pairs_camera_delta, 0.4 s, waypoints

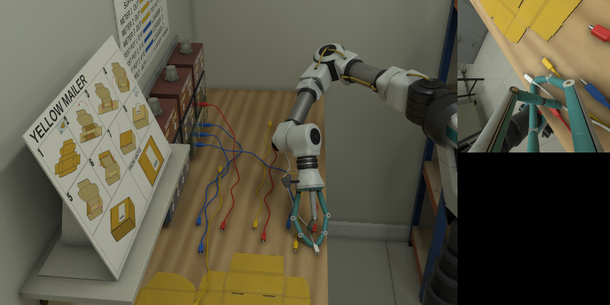R 236 248 1516, 8 99 -11, -5 11 99, 35, tips 0 53 154, 8 3 199, -9 3 199. Base. Camera 1038, -3 -85 -53

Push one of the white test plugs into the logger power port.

position x=+1 y=+3 z=+2 rotation rx=+0.2 ry=+0.0 rz=-0.1 grip=+2 thumb thumb_x=+0 thumb_y=+0 thumb_z=+0 index index_x=-18 index_y=-4 index_z=-7 middle middle_x=+20 middle_y=-4 middle_z=-8 | base forward=+0 left=+0 turn_left=+0.0
